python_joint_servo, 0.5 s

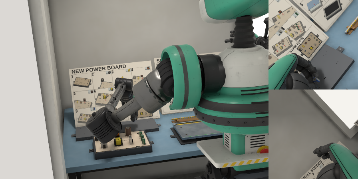R joints 19 16 5 133 33 -55 80, 529 -168 1207, 56 82 -5, 82 -56 11, 96, tips 15 -12 123, 21 106 124, 4 106 125, -13 107 122, -28 104 102. L joints 28 50 -24 101 50 -64 7, 542 283 872, 0 1 -100, -96 29 0, 2, tips 16 -39 124, 23 -60 125, 6 -52 124, -10 -41 64, -21 -39 57. Torso joints 276. Base. Camera -989 482 1505, 94 -13 -31, -16 -99 -6
right.servo_j([0.335, 0.288, 0.091, 2.329, 0.584, -0.955, 1.391])
right.gripper.move(0.096)
right.move_thumb(0.015, -0.012, 0.123)
right.move_index(0.021, 0.106, 0.124)
right.move_middle(0.004, 0.106, 0.125)
right.move_ring(-0.013, 0.107, 0.122)
right.move_little(-0.028, 0.104, 0.102)
left.servo_j([0.497, 0.872, -0.422, 1.755, 0.870, -1.111, 0.130])
left.gripper.move(0.002)
left.move_thumb(0.016, -0.039, 0.124)
left.move_index(0.023, -0.060, 0.125)
left.move_middle(0.006, -0.052, 0.124)
left.move_ring(-0.010, -0.041, 0.064)
left.move_little(-0.021, -0.039, 0.057)
torso.move(0.276)
base.move(0.000, 0.000, 0.000)

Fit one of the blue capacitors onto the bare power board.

left.servo_j([0.400, 1.078, -0.246, 1.548, 1.658, -1.313, -1.049])
left.gripper.move(0.000)
left.move_thumb(0.015, -0.047, 0.121)
left.move_index(0.022, -0.052, 0.123)
left.move_middle(0.006, -0.048, 0.123)
left.move_ring(-0.010, -0.041, 0.059)
left.move_little(-0.021, -0.039, 0.053)
